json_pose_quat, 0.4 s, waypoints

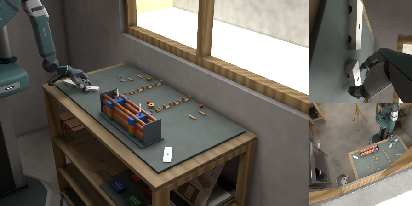R 94 502 30, 52 46 -72, -66 75 0, 27, tips 15 18 124, 15 76 125, 6 44 74. Base. Camera 1658 -254 853, -71 53 -47, 60 80 -1
{"arm": {"position": [0.094, 0.502, 0.030], "rotation": [0.352, -0.327, 0.867, 0.132], "gripper": 0.027, "thumb": [0.015, 0.018, 0.124], "index": [0.015, 0.076, 0.125], "middle": [0.006, 0.044, 0.074]}, "base": [0.000, 0.000, 0.000]}

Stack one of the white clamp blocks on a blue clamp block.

{"arm": {"position": [0.093, 0.502, 0.028], "gripper": 0.021, "thumb": [0.015, 0.023, 0.124], "index": [0.015, 0.072, 0.125]}}
